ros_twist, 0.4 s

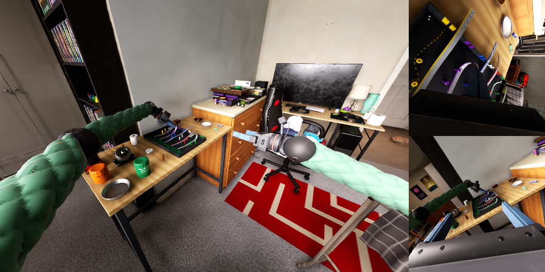R 652 -240 1064, 76 64 -7, 60 -74 -29, 110. L 1109 107 909, 9 -69 -72, -36 -69 63, 2. Camera 153 -13 1339, 87 -10 -48, -12 -99 0

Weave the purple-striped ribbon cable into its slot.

right_twist: {linear: {x: 0.001, y: 0.000, z: -0.001}, angular: {x: 0.00, y: 0.00, z: 0.00}}
right_gripper: {position: 0.110}
left_twist: {linear: {x: -0.006, y: -0.036, z: 0.035}, angular: {x: 0.52, y: 0.52, z: 0.84}}
left_gripper: {position: 0.005}
